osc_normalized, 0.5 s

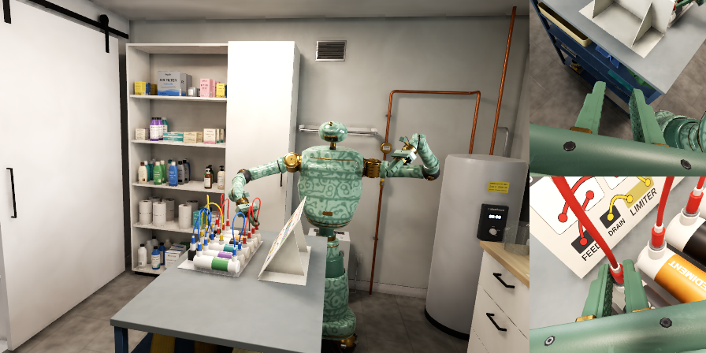R 527 -354 106, 49 65 -59, 80 -60 -1, 14. L 409 289 416, 42 -62 -67, -86 -51 -7, 29. Base. Camera 2142 -1 642, -97 -19 -17, -20 98 4

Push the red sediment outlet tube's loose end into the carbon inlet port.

[0.002, -0.001, 0.058, 0.000, 0.000, 0.000, 1.00, 0.000, 0.000, 0.000, 0.000, 0.000, 0.000, 0.48, 0.000, 0.000, 0.000]
